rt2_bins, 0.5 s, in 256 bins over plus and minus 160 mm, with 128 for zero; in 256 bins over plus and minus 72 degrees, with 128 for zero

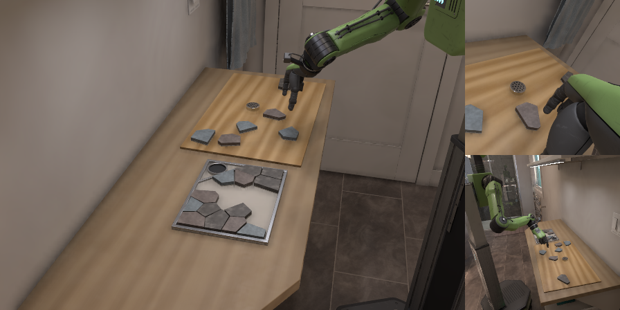R 271 -435 109, 18 -4 -98, -9 -100 2, 51, tips 15 2 125, 15 92 125, 6 44 74, -10 40 66. Base. Camera 695 817 732, -17 -83 -53, -98 20 1

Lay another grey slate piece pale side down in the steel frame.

0 135 89 101 127 139 187 111 128 128 128 128 128 128 128 128 128 128 128 128 128 128 128
